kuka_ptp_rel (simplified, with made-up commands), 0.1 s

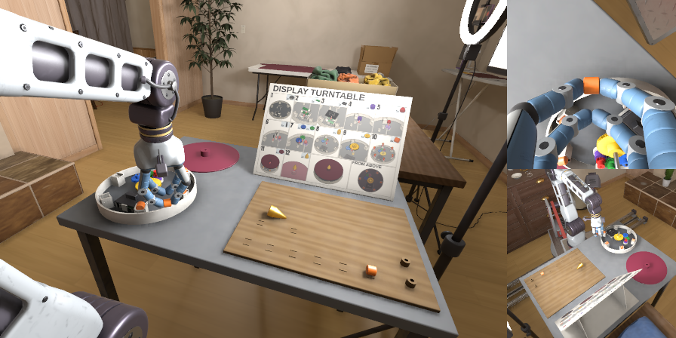R joints -20 -24 129 4 69 -127, 539 104 839, 8 10 -99, -82 57 -1, 12, tips 19 -13 147, 18 15 146, -18 6 147, -18 -6 147. Torso joints 62. Base. Camera 246 -306 1168, 75 47 -48, 55 -83 5

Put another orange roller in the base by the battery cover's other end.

PTP_REL {A1 -5.71, A2 0.95, A3 -0.51, A4 -0.41, A5 -0.71, A6 3.24}
GRIP(0.0)
